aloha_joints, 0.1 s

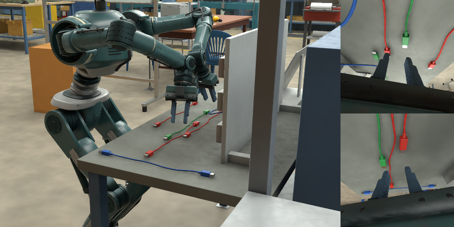R joints 102 21 -119 98 -96 89 -29, 470 -167 70, 12 -46 -88, 97 24 1, 34. L joints 103 21 -119 101 -95 90 -24, 451 162 72, 11 46 -88, -98 21 -1, 34. Torso joints 310. Base. Camera 1137 -1523 555, -44 85 -29, 89 46 0
[1.799, 0.368, -2.077, 1.770, -1.655, 1.562, -0.417, 0.31, 1.784, 0.371, -2.072, 1.707, -1.675, 1.554, -0.499, 0.31, 0.310, 0.000, 0.000, 0.000]

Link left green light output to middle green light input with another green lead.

[1.777, 0.334, -2.078, 1.724, -1.587, 1.581, -0.284, 0.31, 1.789, 0.406, -2.092, 1.743, -1.615, 1.564, -0.351, 0.31, 0.310, 0.000, 0.000, 0.000]
